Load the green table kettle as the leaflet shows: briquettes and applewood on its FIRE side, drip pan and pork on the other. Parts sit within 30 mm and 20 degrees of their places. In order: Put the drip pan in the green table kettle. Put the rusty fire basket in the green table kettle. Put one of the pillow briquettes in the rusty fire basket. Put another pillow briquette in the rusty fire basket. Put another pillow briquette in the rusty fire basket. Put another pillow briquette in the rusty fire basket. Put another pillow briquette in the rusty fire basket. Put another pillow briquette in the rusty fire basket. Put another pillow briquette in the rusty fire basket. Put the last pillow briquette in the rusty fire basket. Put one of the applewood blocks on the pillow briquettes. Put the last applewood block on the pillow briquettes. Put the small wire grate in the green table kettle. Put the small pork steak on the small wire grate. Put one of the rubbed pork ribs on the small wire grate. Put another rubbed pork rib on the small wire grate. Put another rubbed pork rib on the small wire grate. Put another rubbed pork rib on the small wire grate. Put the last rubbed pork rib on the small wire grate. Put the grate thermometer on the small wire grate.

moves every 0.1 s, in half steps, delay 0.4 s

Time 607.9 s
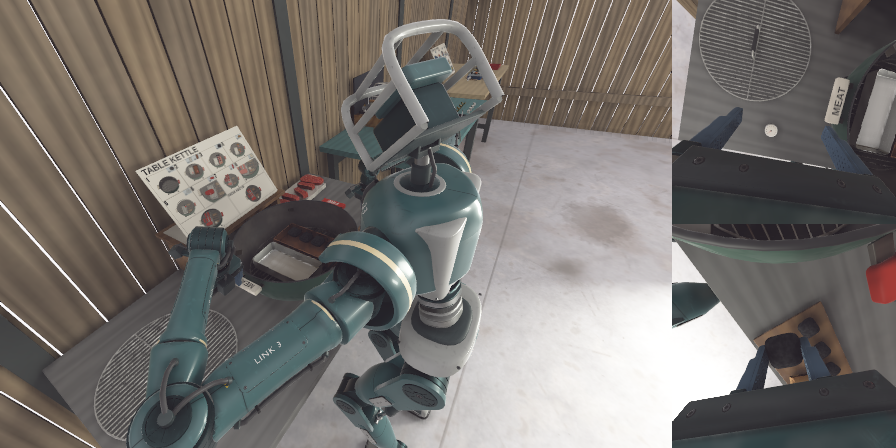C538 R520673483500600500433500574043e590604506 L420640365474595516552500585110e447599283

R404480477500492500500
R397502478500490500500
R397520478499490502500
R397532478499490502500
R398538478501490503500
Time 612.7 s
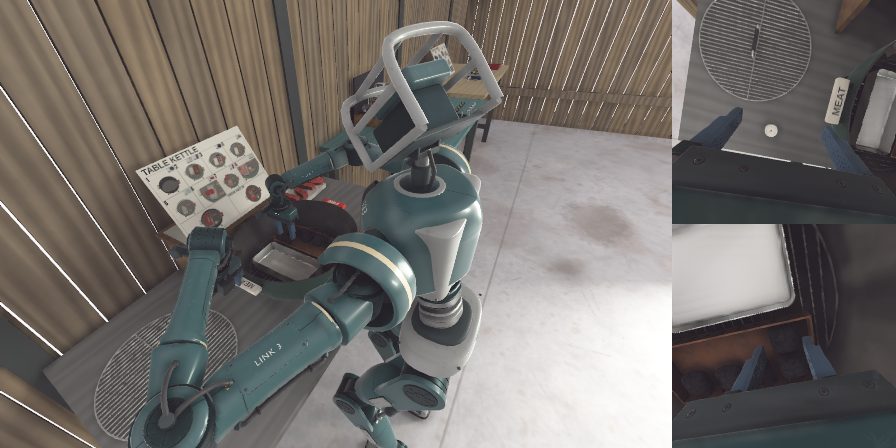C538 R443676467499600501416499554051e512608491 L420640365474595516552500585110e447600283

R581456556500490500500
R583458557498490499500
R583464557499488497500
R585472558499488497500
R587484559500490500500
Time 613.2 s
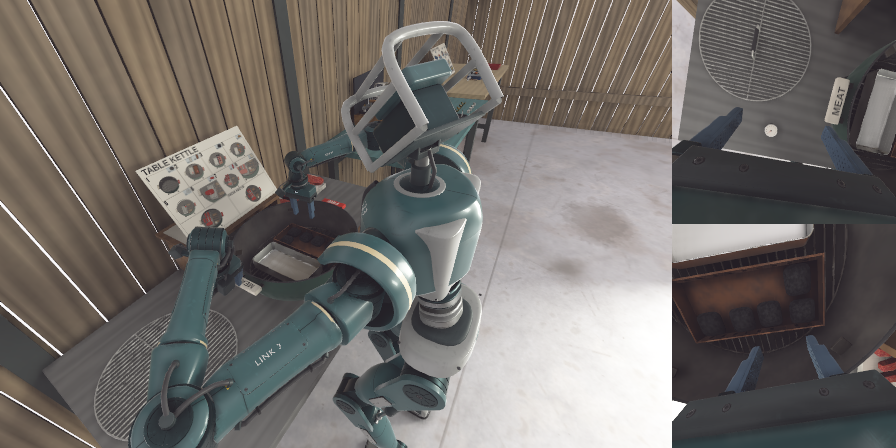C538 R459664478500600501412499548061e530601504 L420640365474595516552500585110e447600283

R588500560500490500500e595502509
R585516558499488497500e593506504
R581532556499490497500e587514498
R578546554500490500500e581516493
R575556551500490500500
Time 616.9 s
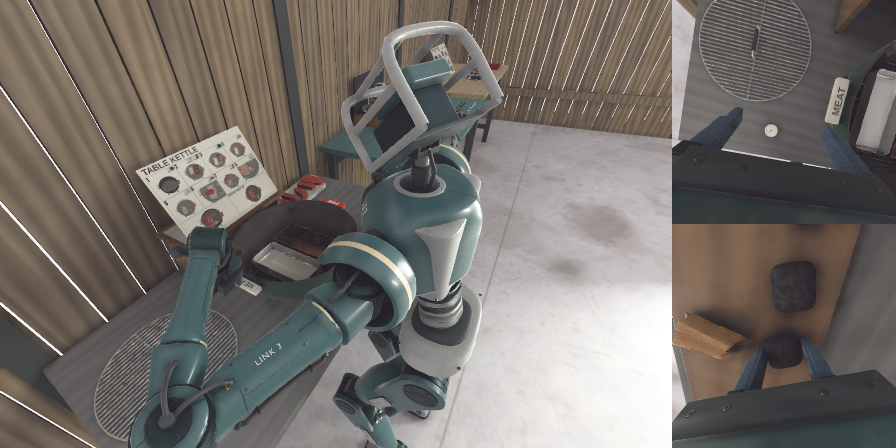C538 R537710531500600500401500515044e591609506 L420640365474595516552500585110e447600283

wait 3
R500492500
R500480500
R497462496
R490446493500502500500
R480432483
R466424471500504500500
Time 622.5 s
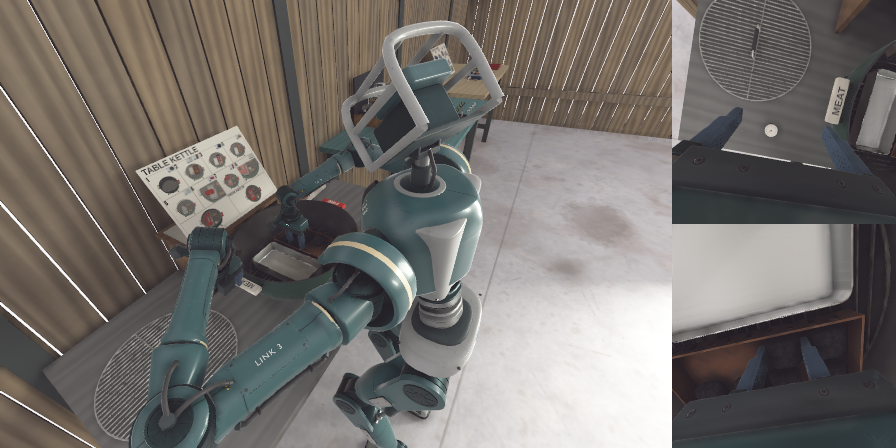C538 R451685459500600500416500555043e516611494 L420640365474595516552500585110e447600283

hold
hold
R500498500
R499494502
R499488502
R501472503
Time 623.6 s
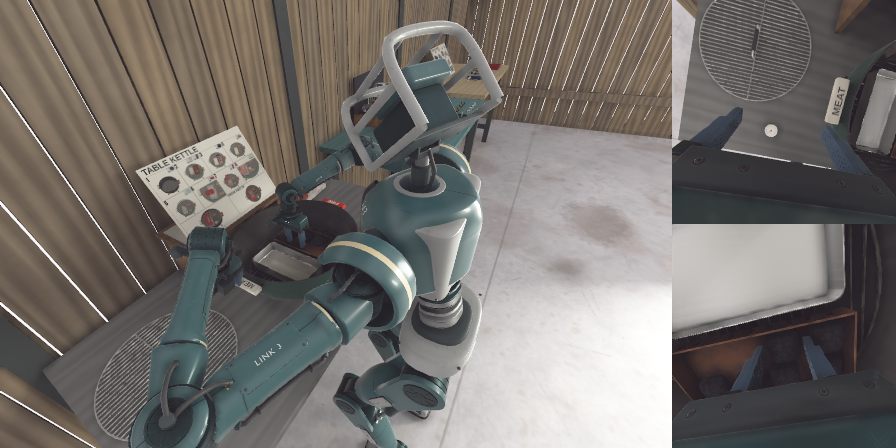C538 R451681460500600500416500555051e516610495 L420640365474595516552500585110e447600283

R573454554498492499500
R575454555499492497500
R578456554501492498500
R577458556500492500500
R580468558498490499500
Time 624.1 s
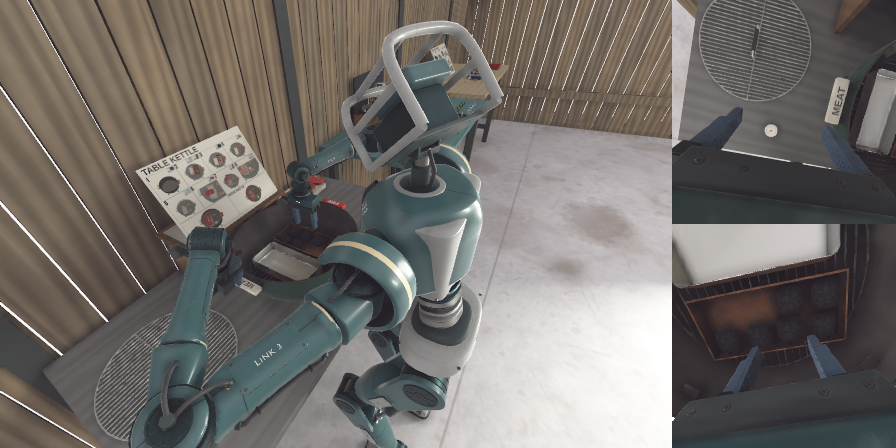C538 R464666469499600500413499550064e528602503 L420640365474595516552500585110e447600283

R582478559499490497500e596494512
R582490559501490498500e595494504
R582502559501490498500
R577524556500492500500
R570542552500492500500
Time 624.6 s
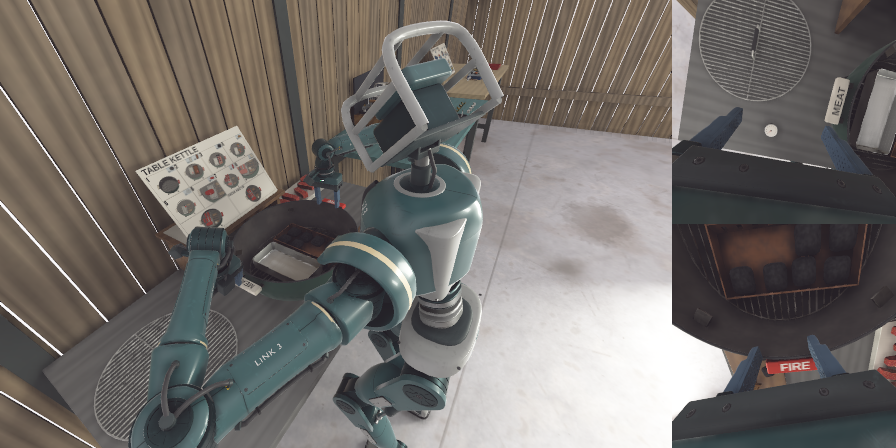C538 R485656484499600500409500543064e553598510 L420640365474595516552500585110e447600283

R564560547501494498500
R559572542501494498500
R555578542500494500500
R555580542500494500500
R556580540500494500500
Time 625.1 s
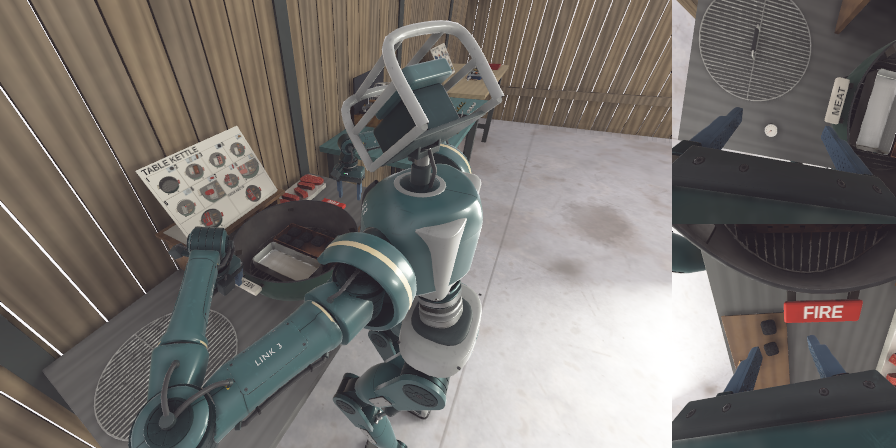C538 R503660498499600500407499536064e578600510 L420640365474595516552500585110e447600283

R554580539500494500500
R545574535500494500500
R538566527
R523546517502498501500
R511528508
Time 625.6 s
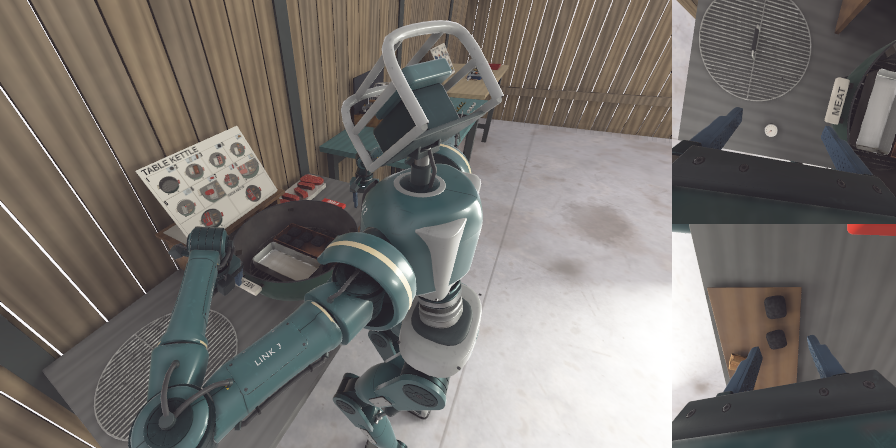C538 R520682510500600500404500529064e591605506 L420640365474595516552500585110e447600283

R503512504
hold
R500500500
hold
hold
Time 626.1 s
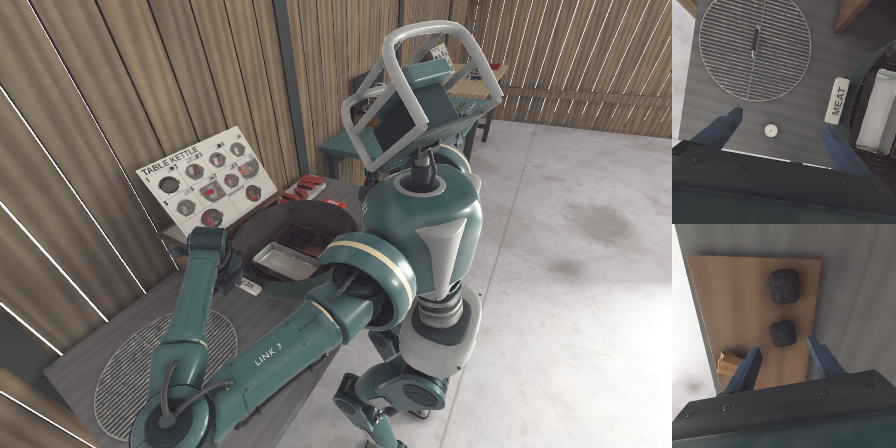C538 R527695515500600500404500527064e594606505 L420640365474595516552500585110e447600283

R500506500
R501516498
R501526498
R501534498498500499500
R500534500
R500532500
R500528500
R500526500
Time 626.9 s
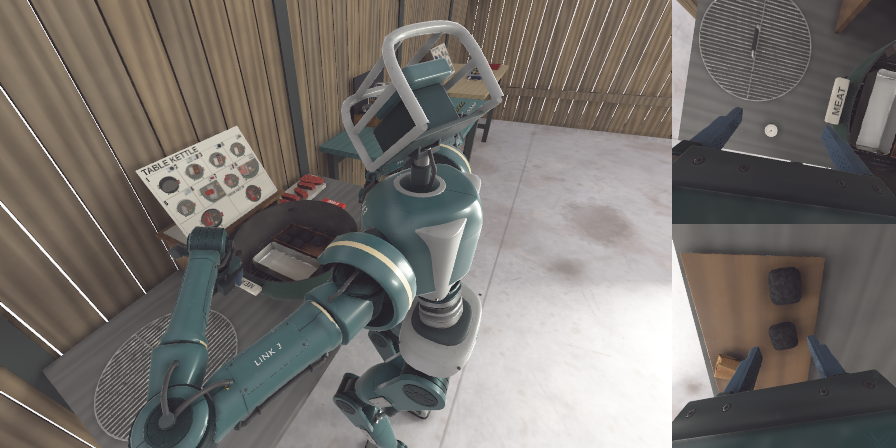C538 R527699515500600500404500527064e593607505 L420640365474595516552500585110e447600283

R500520500
R500514500501500498460
R500508500501500498460
R500506500500500500460
R500502500500500500460
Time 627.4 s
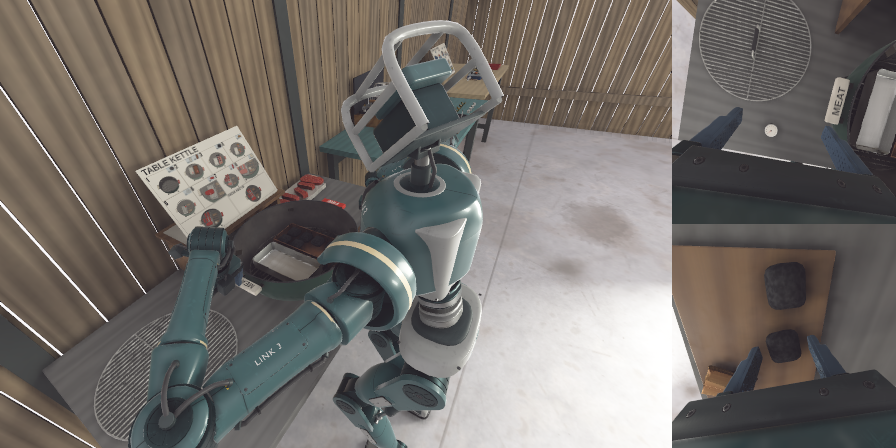C538 R527707515500600499404500527064e589609506 L420640365474595516552500585110e447600283

R500500500500500500460
R500500500500500500490
R500500500500500500490
R500500500500500500490
hold
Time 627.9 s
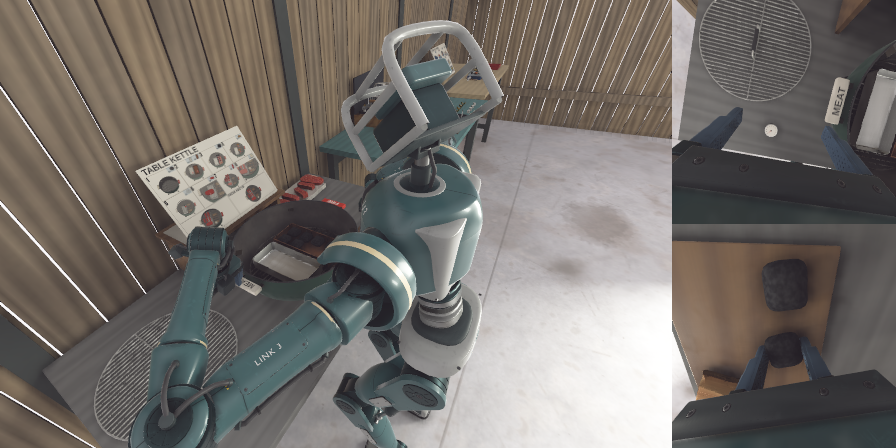C538 R527709515501600500404501527044e588610507 L420640365474595516552500585110e447600283

hold
R500492500
R500482500
R498462499
R496444495
R487428486500502500500
R478418477
R469412468500504500500
R465410464500506500500
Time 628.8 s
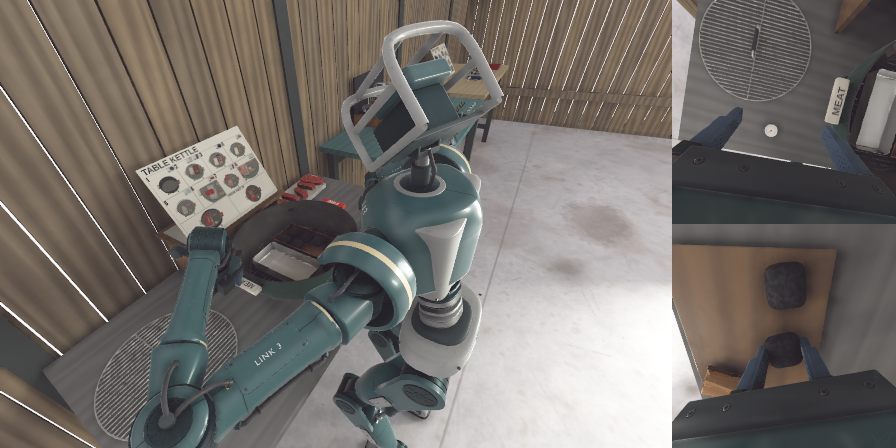C538 R527707515501600500404501527043e589609506 L420640365474595516552500585110e447600283

R462408460500506500500
R461408459498504499500e478484511
R459410458498506499500e469480511 Le502496501
R456412459500506500500e463482510
R454422454500506500500e455482513
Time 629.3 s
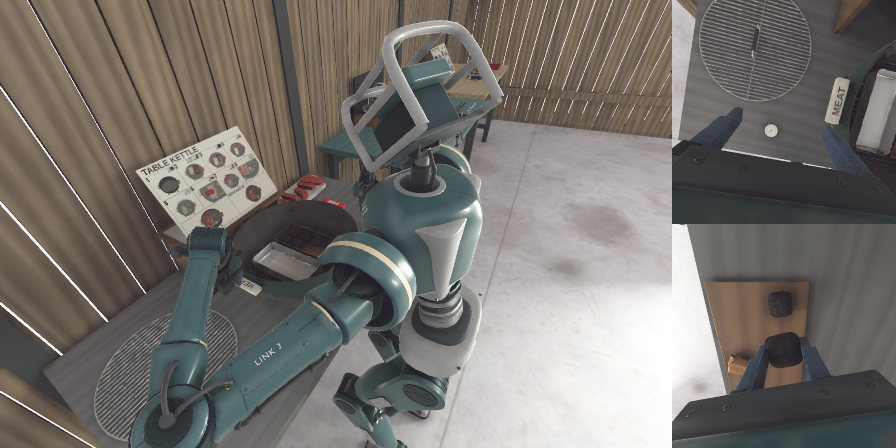C538 R521683509500600500405500530043e593606505 L420640365474595516552500585110e447600283

R448434448500506500500
R439454439500508500500
R431474433500510500500
R429492429500510500500
R425504427500510500500e400484502
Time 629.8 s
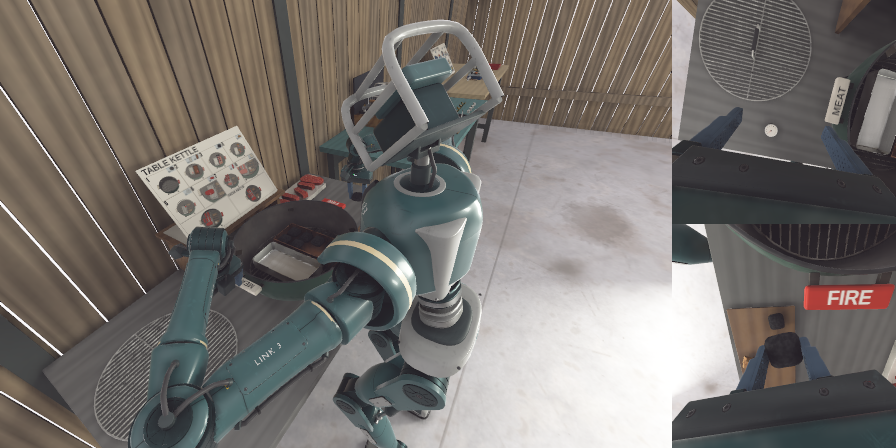C538 R511662499500600500406500534043e584601508 L420640365474595516552500585110e447600283

R428520426499510502500
R429530429499510502500
R432540431499510502500
R431546433500510500500
R433552433500508500500
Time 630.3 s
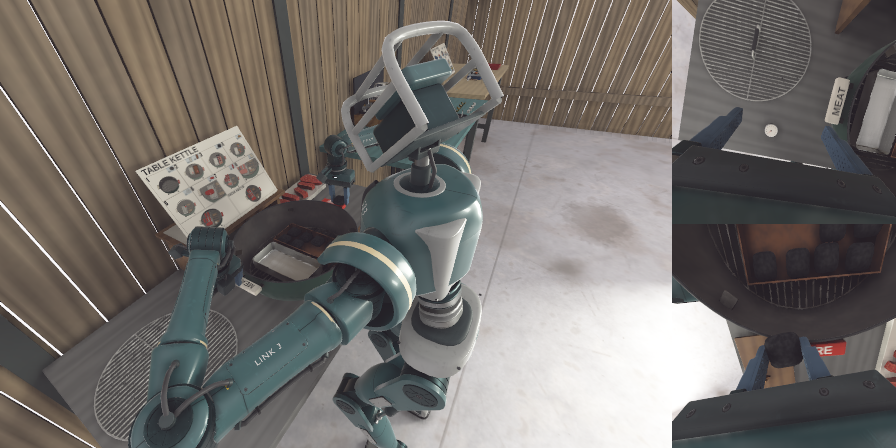C538 R492654479501600501410500543043e560597511 L420640365474595516552500585110e446600283

R436552437499508502500
R446550447501508503500
R460546461501506503500
R475534478
R489520490
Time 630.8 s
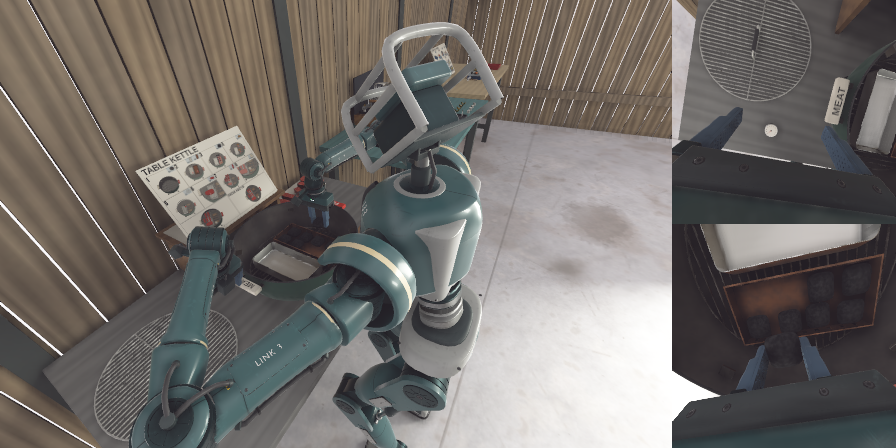C538 R474664460501600500414501551043e533600505 L420640365474595516552500585110e446600283

R497508496
R500504500
hold
hold
R500504500
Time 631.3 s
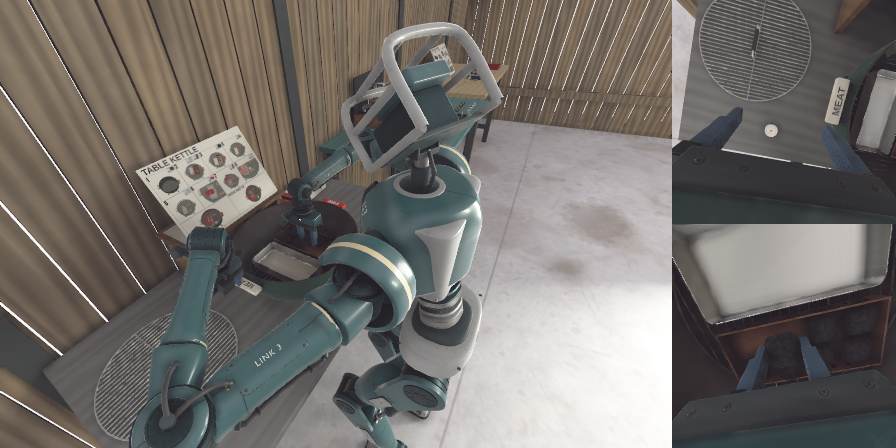C538 R464674451500600500416500554043e521606499 L420640365474595516552500585110e446600283

R500512500499502497500
R500520500
R500526500
R500526500
R500526500
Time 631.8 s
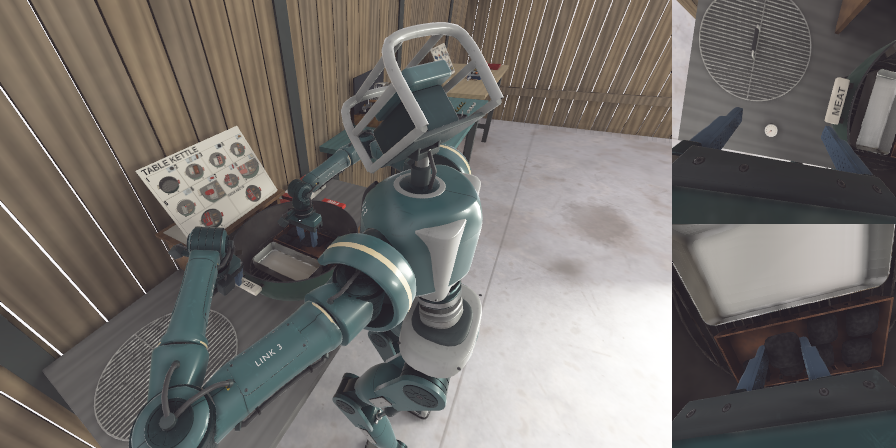C538 R464675451499600500416499554043e521606499 L420640365474595516552500585110e446600283

R499524502
R496522503
R496516503e498498499
R499512502e498496499
hold
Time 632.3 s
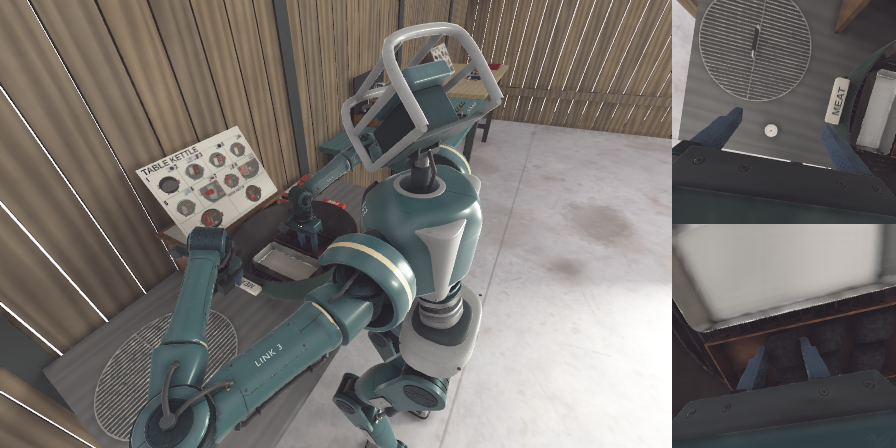C538 R464682451501600500417501555043e521609498 L420640365474595516552500585110e446600283

R500504500
hold
hold
R500500500
hold
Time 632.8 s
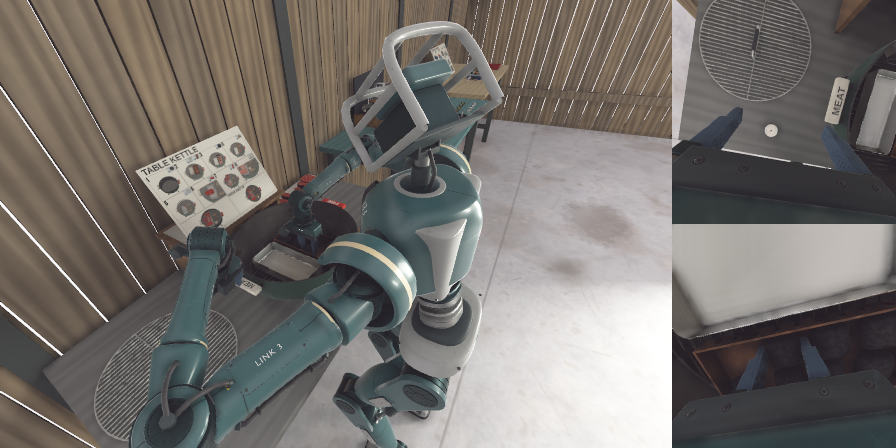C538 R464685451500600500416500555043e520610497 L420640365474595516552500585110e447600283

hold
hold
R500500500500500500510
R500500500500500500508
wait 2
R500498500
R500492500
R500478500
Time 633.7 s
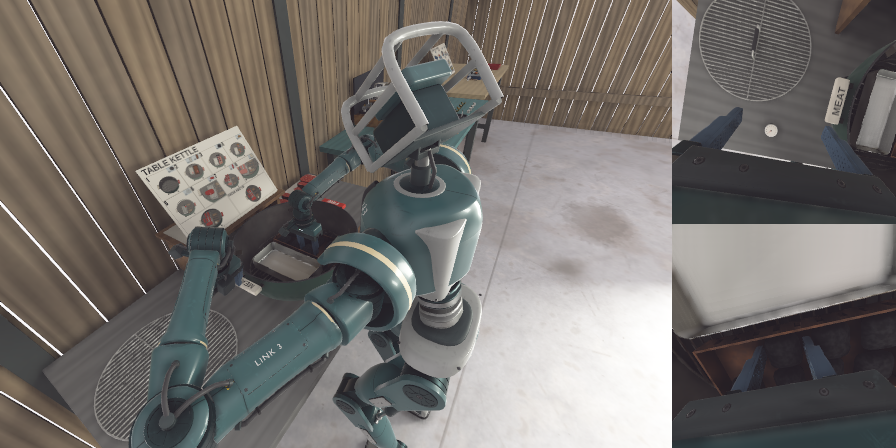C538 R464685451501600500416501555051e520610497 L420640365474595516552500585110e447600283

R502458501
R506440505
R517430516499498502500
R531430527497496501513
R552436543495494502500
R564440554495494502500
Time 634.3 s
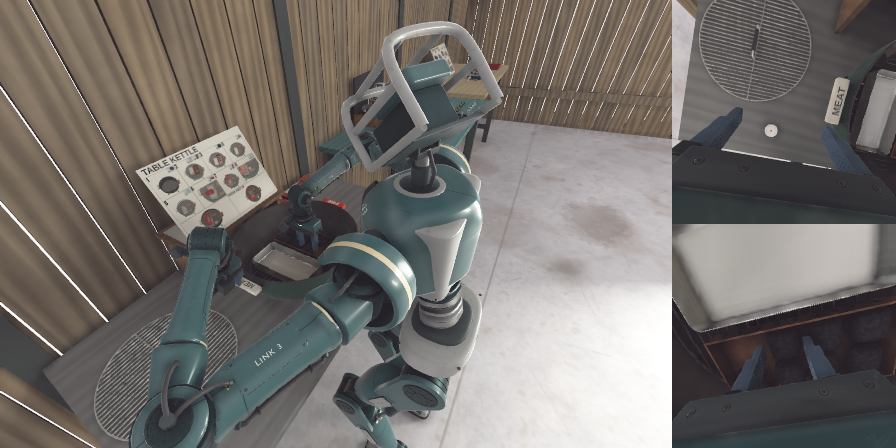C538 R464679451501600500416501555051e521608498 L420640365474595516552500585110e447600283

R572442560495494502500
R573446563493492501500
R574454566492492503500
R577464568494492503500e620492513
R581476569494492503500
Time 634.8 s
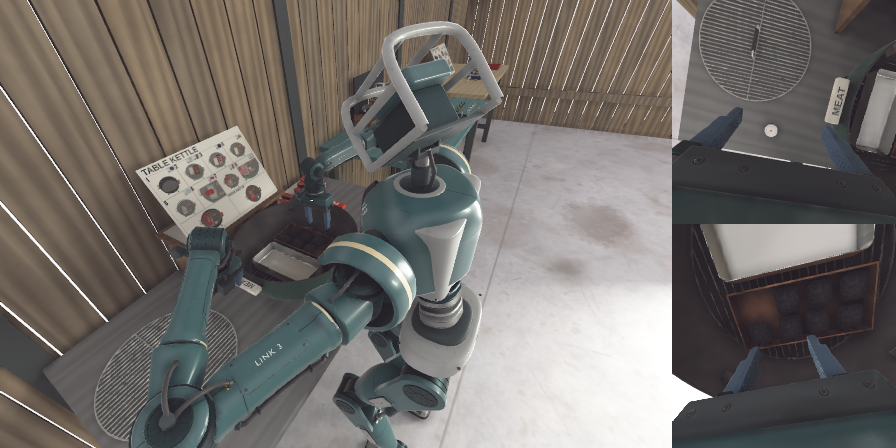C538 R476661462498600497414500551064e536600506 L420640365474595516552500585110e447600283

R581492569492492503500
R579510569495492502500
R571530562495492502500
R557556550495494502500
R545580539497496501500
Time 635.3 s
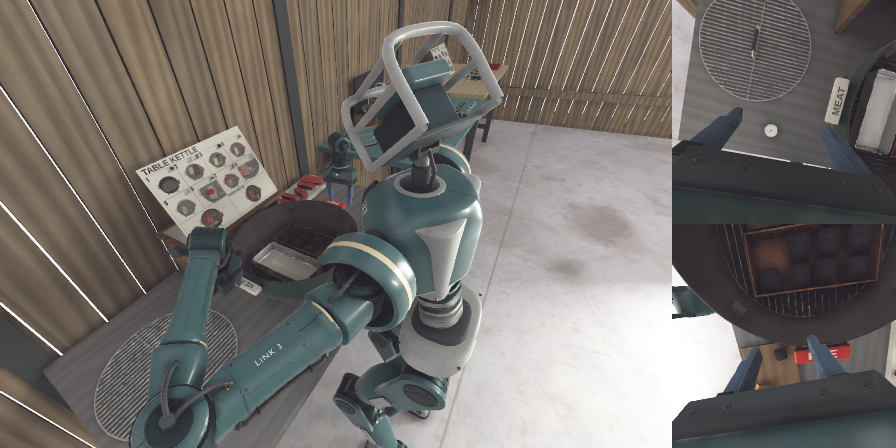C538 R497651480495599490411500545064e567598511 L420640365474595516552500585110e447600283

R532598530499498502500
R525606525499498502500
R523606521499498502500
R520598517
R514586512500498500500
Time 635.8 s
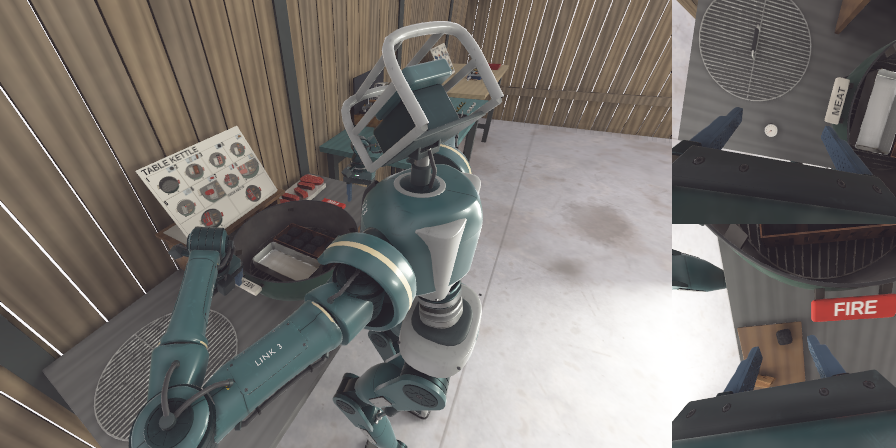C538 R512665494494599486408500540064e590603506 L420640365474595516552500585110e447600283

R507566508
R503542504
R502522501
R500508500
hold
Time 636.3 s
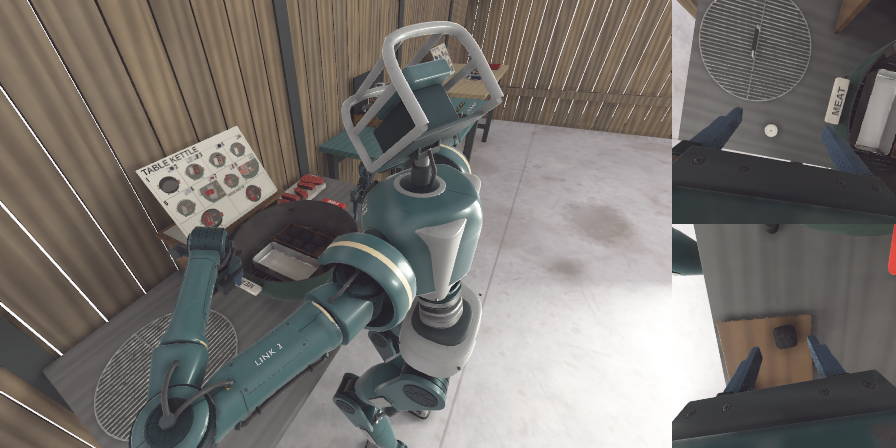C538 R517691498494599484407500538064e591607506 L420640365474595516552500585110e447600283

hold
R500506500
R500514500
R500526500e488500505
R500532500
R500528500499502502500
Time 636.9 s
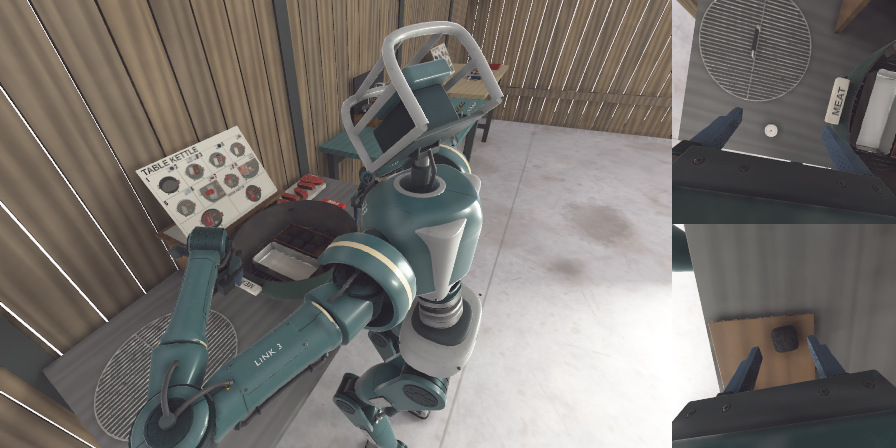C538 R518695499494599484407500538064e589608506 L420640365474595516552500585110e447600283

R501526498
R500524500500500500500
R500522500
R500520500
R500520500
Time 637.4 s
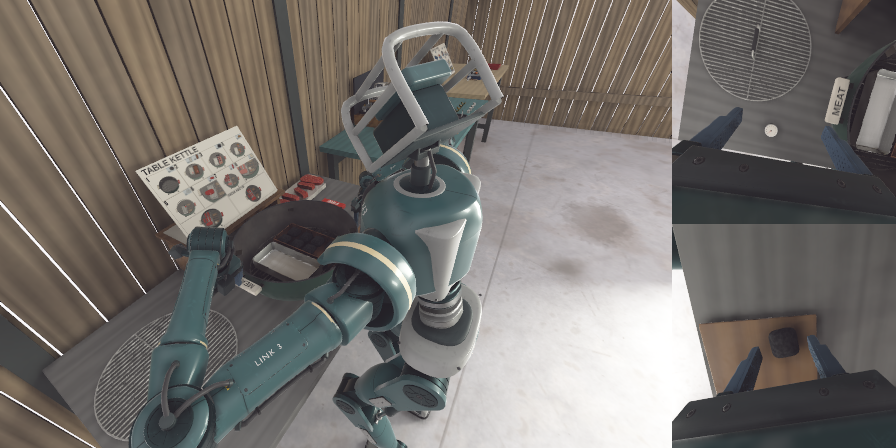C538 R518701499493598484408500538064e587609507 L420640365474595516552500585110e447600283

R499516502
R499512502500500500460
R500506500500500500460
R501504498500500500460
R500502500500500500460
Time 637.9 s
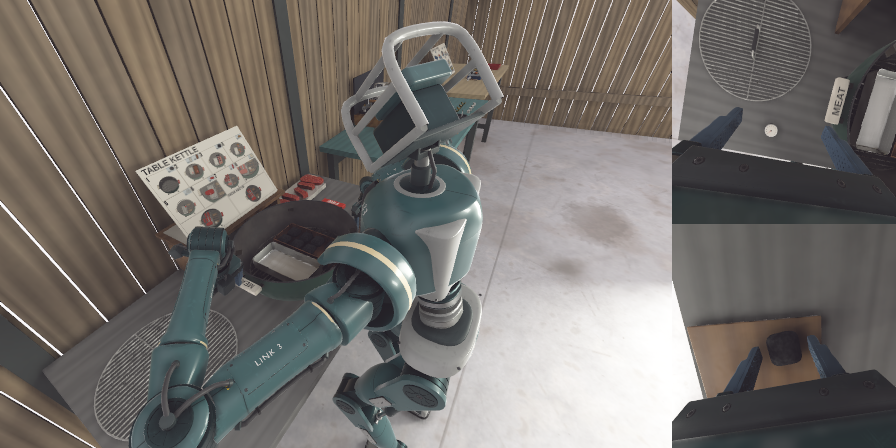C538 R518707498493598484408500538064e584611508 L420640365474595516552500585110e447600283

R500500500500500500460
R500500500500500500490
R500500500500500500490
R500500500500500500490
hold
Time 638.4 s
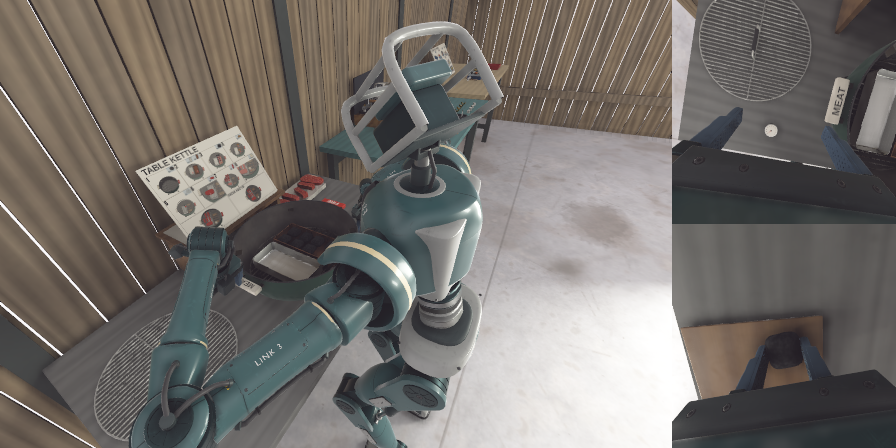C538 R518709499493598484408500538044e583611508 L420640365474595516552500585110e447600283

hold
R500492500
R500482500
R500462500
R499444497
R495426493
R490416488
R487406482498502499500
R483402476
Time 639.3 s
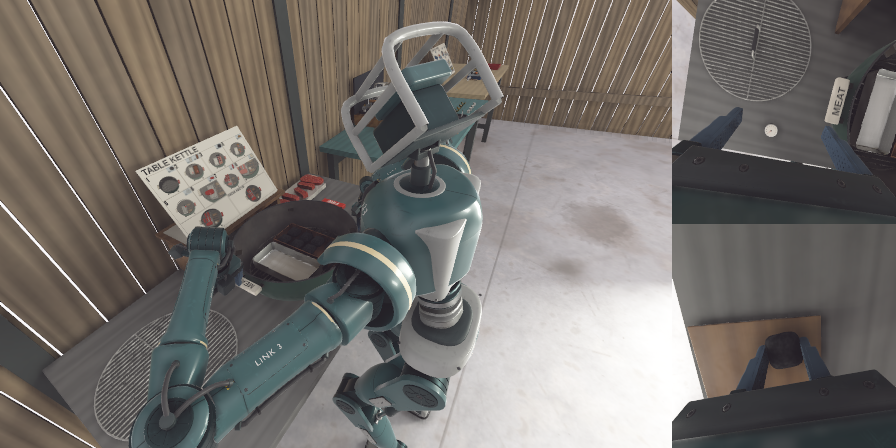C538 R518707498493598484408500538043e585610508 L420640365474595516552500585110e447600283

R482400475500502500500
R482398475500502500500
R479402471498502499500
R474410464498504499500e476480508 Le502500501
R462428451500504500500
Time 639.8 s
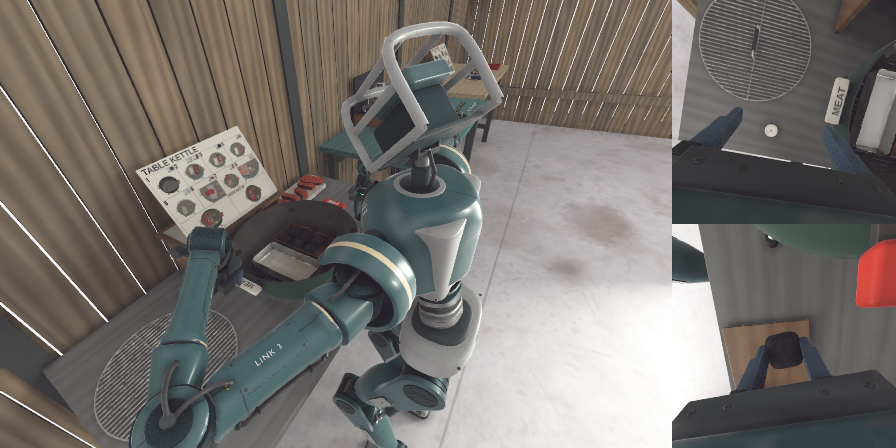C538 R515682495493598484408500539043e591606506 L420640365474595516552500585110e447600283

R453446439500506500500
R446468427500506500500
R440486421500508500500
R437504417500508500500e401488512
R438520420500508500500e396492504
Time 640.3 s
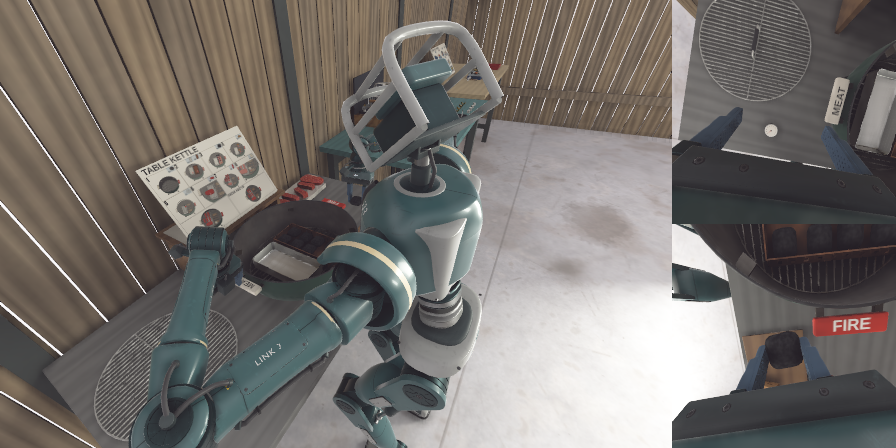C538 R508657486492598484409499542043e587601507 L420640365474595516552500585110e446600283

R441536424500508500500e399502499
R444548426499508502500e403510492 Le501500503
R448556427499508502500
R449558433500506500500
R455554443500504500500
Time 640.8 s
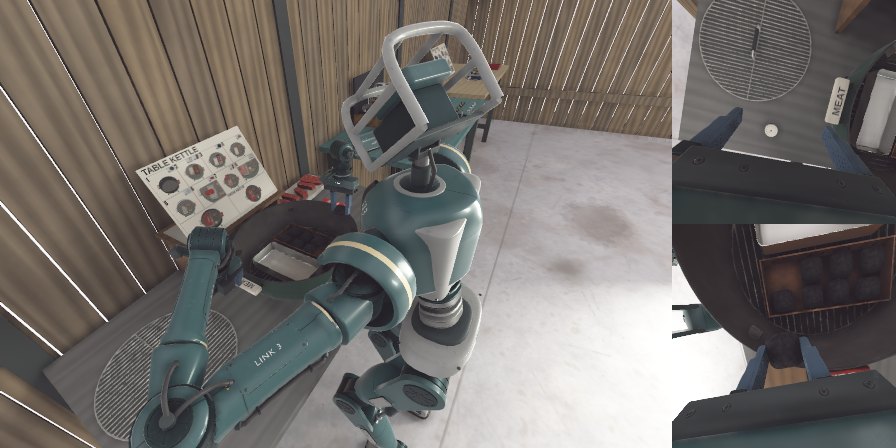C538 R493655465492599485412500548043e562599511 L420640365474595516552500585110e446600283

R466550457499504502500
R481536476
R492522489
R497510496
hold
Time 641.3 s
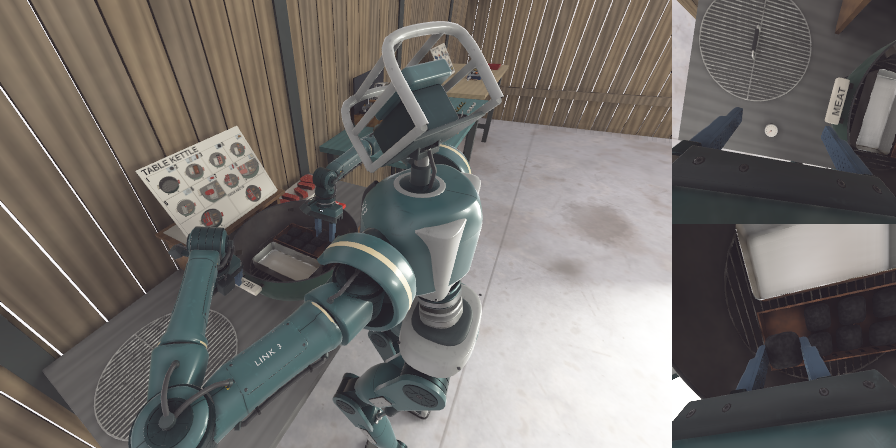C538 R479669446491599486415500553043e537604506 L420640365474595516552500585110e447600283

hold
R500506500500502500500
R500512500
R500520500
R500526500503500499500
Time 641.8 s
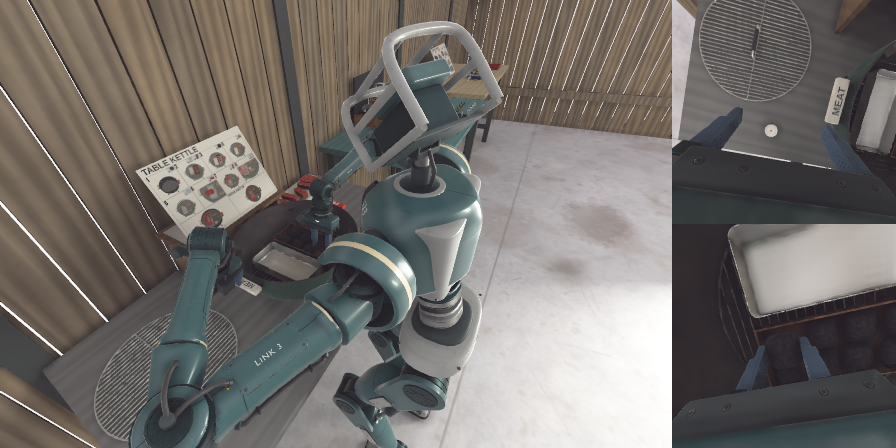C538 R476674443490598485416500554043e533607505 L420640365474595516552500585110e447600283

R500528500
R500526500
R500524500
R500522500
R500518500
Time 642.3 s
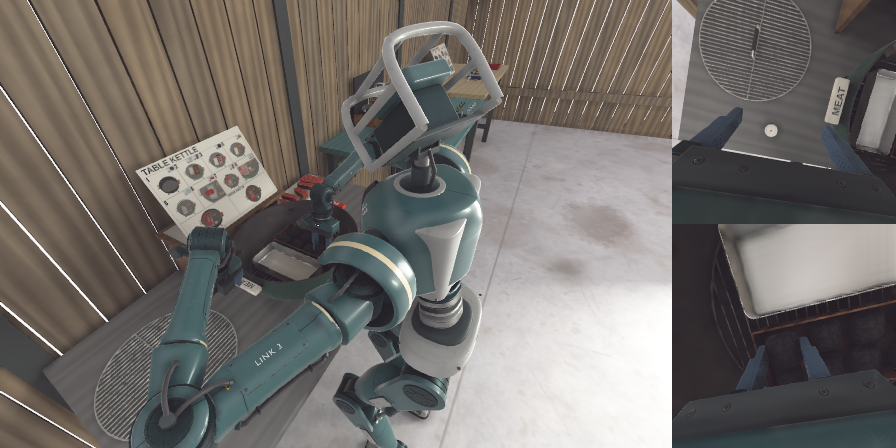C538 R476679443491599486416500555043e532609504 L420640365474595516552500585110e447600283

R500512500
hold
R500504500
hold
hold
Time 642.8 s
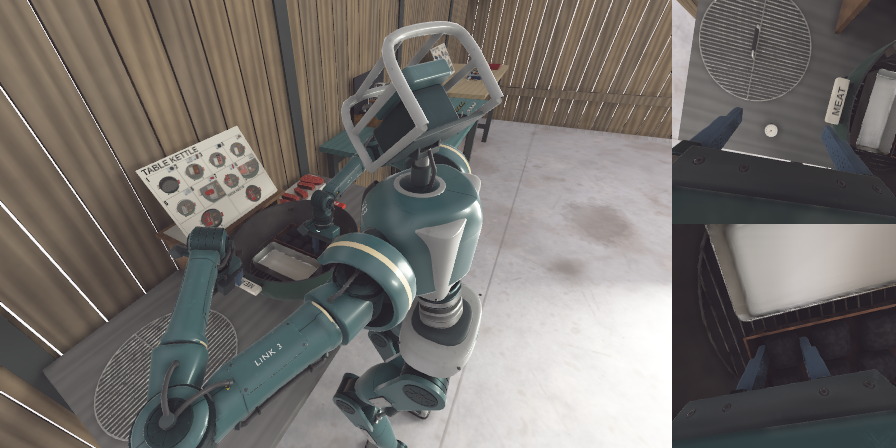C538 R476685443490599486417500555043e532612504 L420640365474595516552500585110e447600283

R500500500
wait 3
R500500500500500500510
R500500500500500500508
hold
hold
R500498500
R500492500
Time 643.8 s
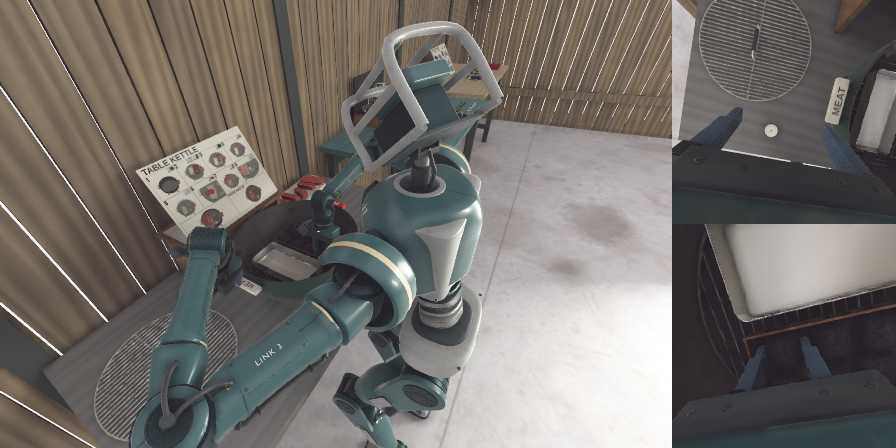C538 R476685443490599486417500555049e532612504 L420640365474595516552500585110e447600283

R502480501
R504462502500502500500
R507448508498506499500
R518440518499512497500
R533440531500520496517
R546444542498528495500
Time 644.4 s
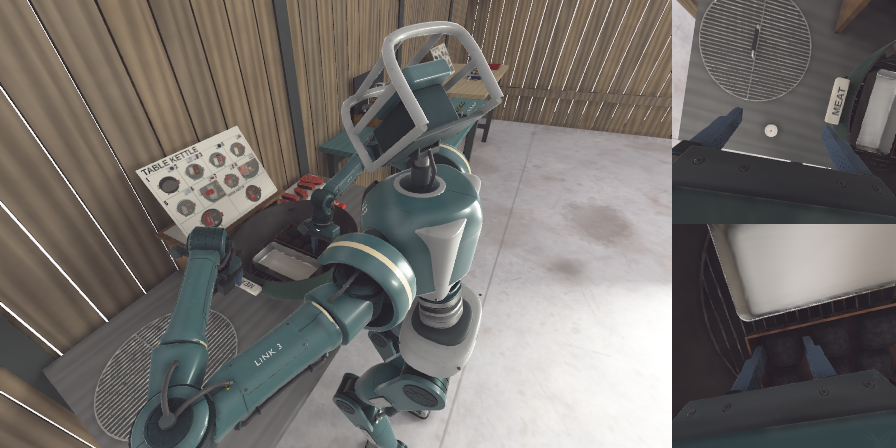C538 R476683443490599486417500555051e532611504 L420640365474595516552500585110e447600283

R553450550499534493500
R556452552499536493500
R556454552499536493500
R555458554501536494500e584480508
R555466554501536494500e580484501
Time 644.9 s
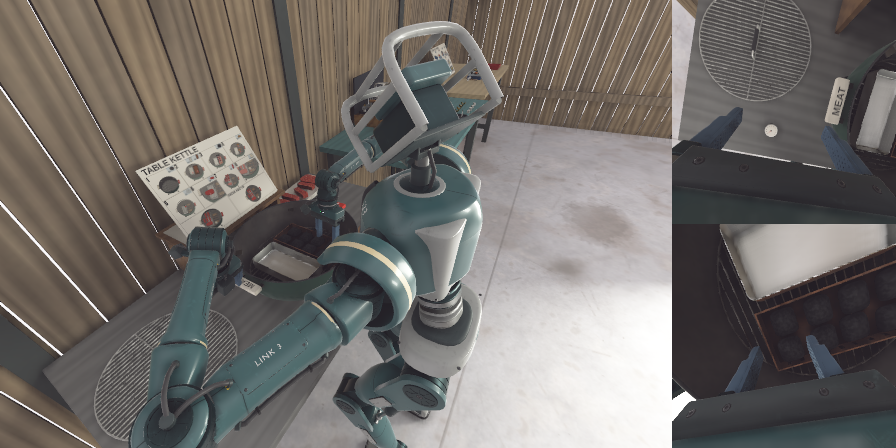C538 R483668449491599487426502567066e542604508 L420640365474595516552500585110e447600283

R555482554499536493500e587492498
R558498553499536493500
R557514555501536494500
R555526554501536494500
R558536553501538494500
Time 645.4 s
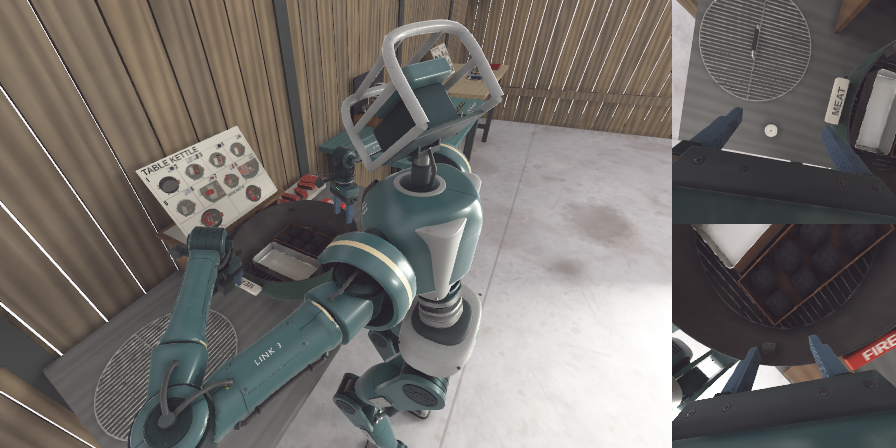C538 R498656463492599490452505588068e565599511 L420640365474595516552500585110e447599283

R555538554501538494500
R555538554503536495500
R557540555503536495500
R557540555502536496500
R555538554502536496500
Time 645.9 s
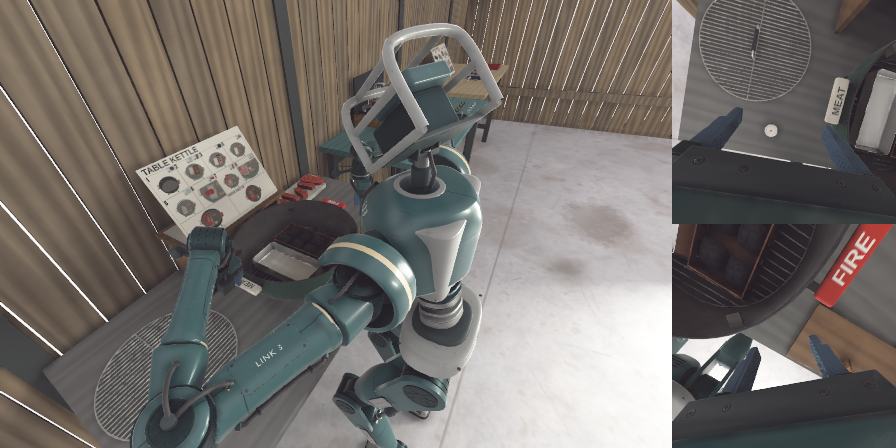C538 R513660478494599492485507599068e587602507 L420640365474595516552500585110e446601283

R555538554502536496500
R555538554502536496500
R557540555502538496500
R557540555503538495500
R555538554502536496500
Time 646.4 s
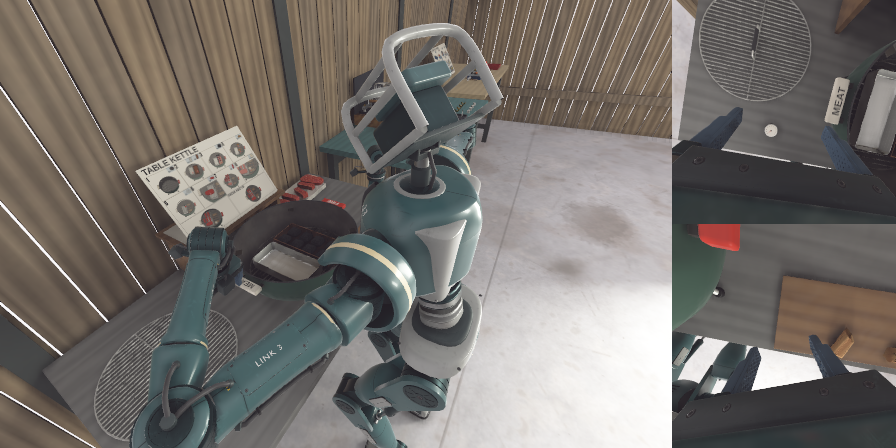C538 R528671493496600495519506598068e605605499 L420640365474595516552500585110e446601283

R554538553504536497500
R555540554504536497500
R553540550504534497500
R544538541501528498500e508504493 Le498500499
R532532530501520498500
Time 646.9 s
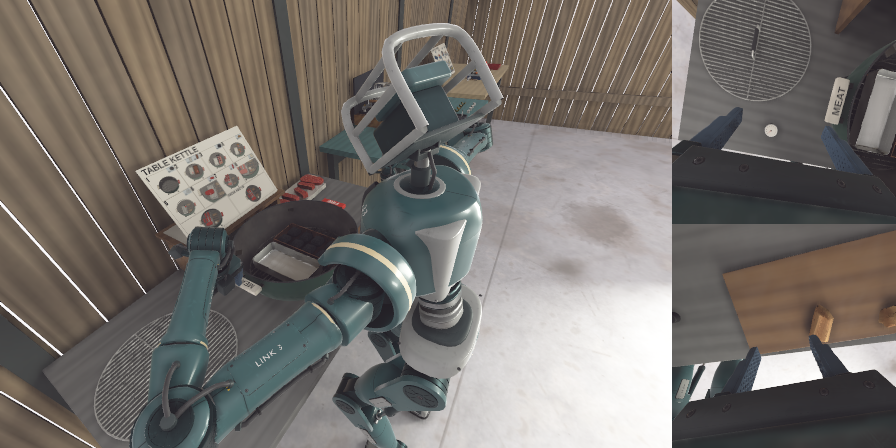C538 R543681507498600497551504586068e614604492 L420640365474595516552500585110e446601283

R516524517503512499500
R508516506
hold
hold
hold
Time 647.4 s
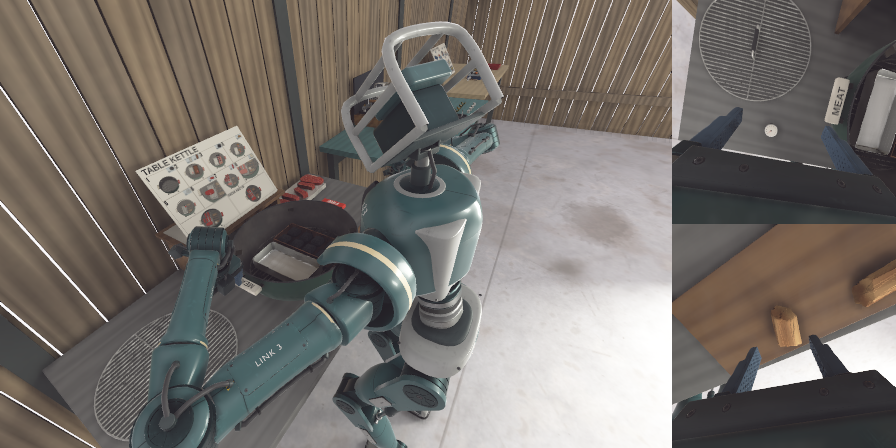C538 R555691518499600499572502570068e617604490 L420640365474595516552500585110e446601283

R498508499
R497518501500498500500
R496528500500496500500
R496534500501496498500
R498534499
R498530499500498500500
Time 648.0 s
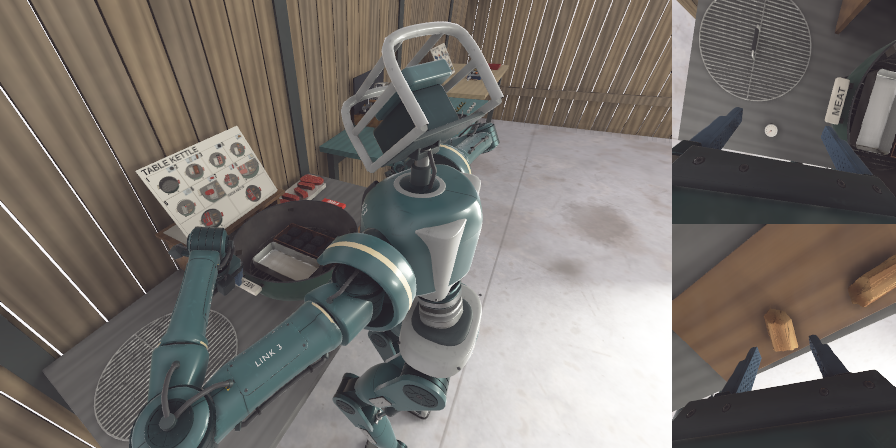C538 R556694520499600500574501567068e616604490 L420640365474595516552500585110e446601283

R500526500
R500524500
R500524500
R500524500
R500520500
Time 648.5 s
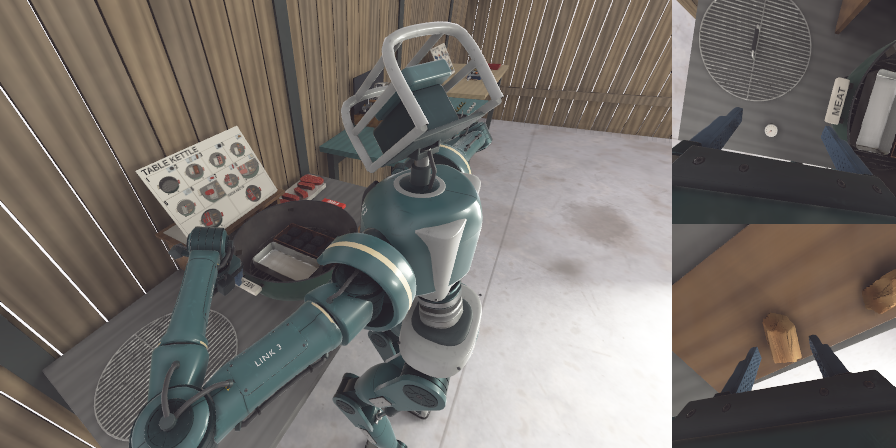C538 R555702520500600500572500569068e612604494 L420640365474595516552500585110e446601283

R500512500500500500460
R500506500500500500460
R500504500500500500460
R500502500500500500460
R500502500500500500460
